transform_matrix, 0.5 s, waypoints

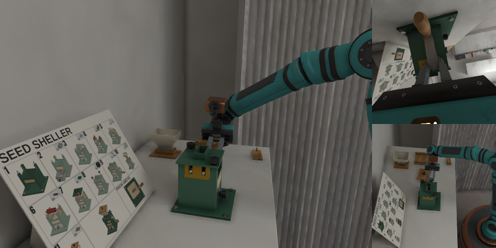R 533 -320 122, 27 87 -42, -96 30 -1, 23. Camera 659 550 446, -4 -97 -25, -100 4 1
matrix: -0.115 -0.955 0.273 0.533 -0.401 0.296 0.867 -0.320 -0.909 -0.009 -0.417 0.122; gripper: 0.023

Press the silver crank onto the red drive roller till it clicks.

matrix: -0.114 -0.954 0.278 0.535 -0.400 0.300 0.866 -0.313 -0.909 -0.012 -0.416 0.122; gripper: 0.000
